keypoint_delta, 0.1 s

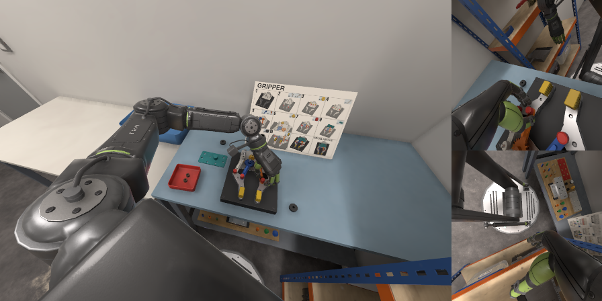R 201 670 -231, 18 76 -63, -23 65 72, 96, tips 15 -12 123, 21 106 124, 4 106 125, -13 107 122, -28 104 102. L 142 506 293, 1 100 0, -72 1 70, 24, tips 14 -27 125, 21 -65 126, 7 -67 125, -10 -42 58, -22 -41 53. Base. Head 33 49. Camera 1425, 0 76 65, 100 0 0

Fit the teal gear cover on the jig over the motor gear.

R500500500500500500500500500 L500499500496501503503501497t501502499i502498500m500500500r500501505l501501504 B500500500 E500500
